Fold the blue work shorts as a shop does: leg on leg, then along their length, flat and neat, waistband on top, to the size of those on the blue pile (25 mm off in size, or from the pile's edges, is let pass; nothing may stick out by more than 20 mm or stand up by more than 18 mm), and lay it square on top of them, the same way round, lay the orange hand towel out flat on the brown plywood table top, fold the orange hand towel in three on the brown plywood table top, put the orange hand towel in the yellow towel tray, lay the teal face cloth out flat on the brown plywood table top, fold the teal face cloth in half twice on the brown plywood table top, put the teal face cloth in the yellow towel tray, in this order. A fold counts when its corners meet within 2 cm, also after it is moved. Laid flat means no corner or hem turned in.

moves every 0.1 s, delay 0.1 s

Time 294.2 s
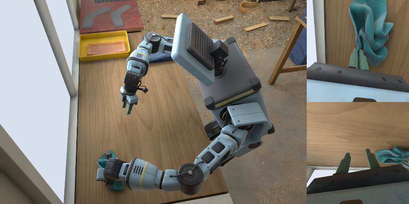C549 R459762463478596486553500415044e496709544 L442788374470594519595529506004e533729350

L487500524500504501500 B500500521
L487499522500504501500 B500500520
L488500520500504500500 B500500518
L488500519500503500500 B500500517
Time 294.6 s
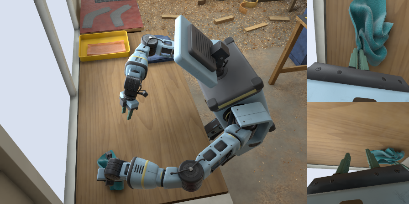C549 R460762454479596485558500419044e491708537 L442788374470594519595529506004e534728353

L490500518500503500500 B500500516
L491500517500503500500 B500500515
L491500515500503500500 B500500513
L492500513500502500500 B500500512
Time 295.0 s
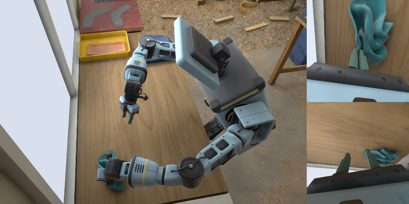C549 R461762447479596484562500422044e488708531 L442788374470594519596529506004e535729357

L493500511500502501500 B500500511
L494500509 B500500509
L495500508500501500500 B500500507
L496500506500501500500 B500500505
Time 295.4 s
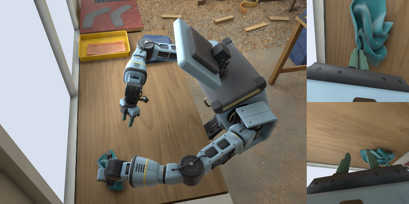C549 R462762442480596483565500424044e486708528 L442788374470593519595529506004e535729359

L497500504 B501500504
L499500502
hold
hold
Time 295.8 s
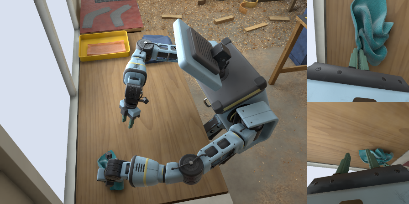C549 R462762441480596483565500424044e485708526 L442788374470594519595529507004e535729360

hold
R497504496 L500500500
R492510492
R488516488500501499500
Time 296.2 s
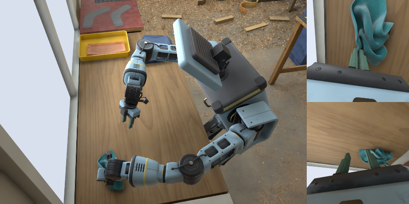C549 R462763440480596483565500424044e485709526 L442788374470594519595529507004e535729360

R485519484499502499500
R484521483
R484520483499501500500
R484521483499501500500
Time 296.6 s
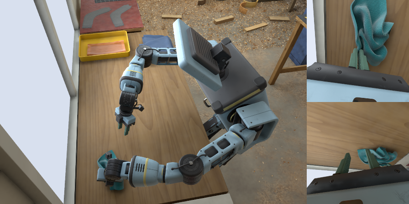C549 R456771434481597483564499423044e485714518 L442788374470594519595529507004e535729360

R484521483499502500500
R484521483
R483521483499501500500
R483520483499501500500
